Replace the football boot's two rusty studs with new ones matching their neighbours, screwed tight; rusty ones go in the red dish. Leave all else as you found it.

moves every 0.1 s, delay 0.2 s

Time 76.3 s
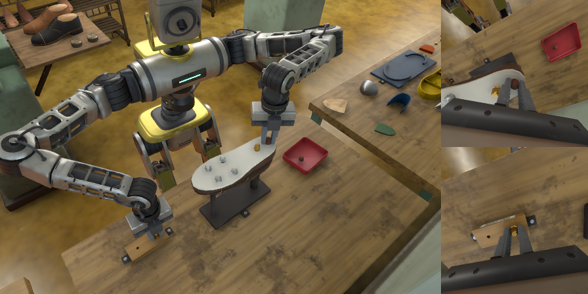C548 R453711353500600500584500554016e385635365 L533664402501600500597499523016e577617459

L500500500500440500500
L500500500500439500500e496489503
L500500500499439500500
L500500500499439500500
L500500500500440500500e495487504
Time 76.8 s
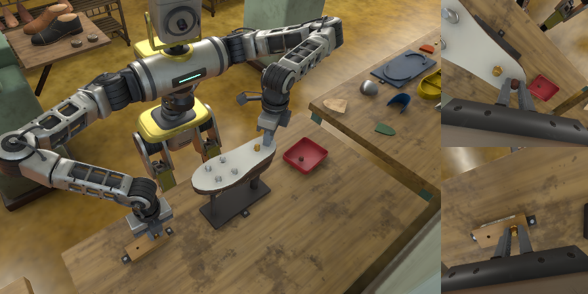C548 R453711353500600500584500554016e385635365 L534664402500600501521499598016e575611461

L500500500499440500500
L500500500499439500500
L500500500500439500500e493486503
L500500499500440499500
L500500499500440499500
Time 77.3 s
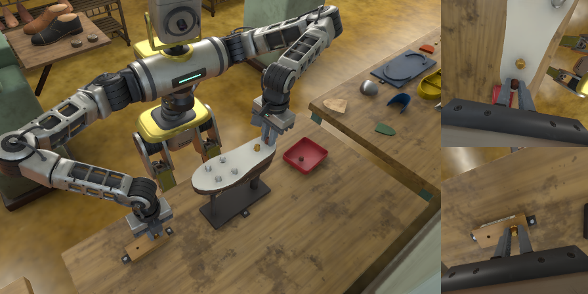C548 R453711353500600500584500554016e385634365 L533664403500600500415499552016e572604463

L500500499500439499500e491485504
L500500499500439499500
L500500499500439499500
L500500499500440499500e487482503
L500500499500440499500
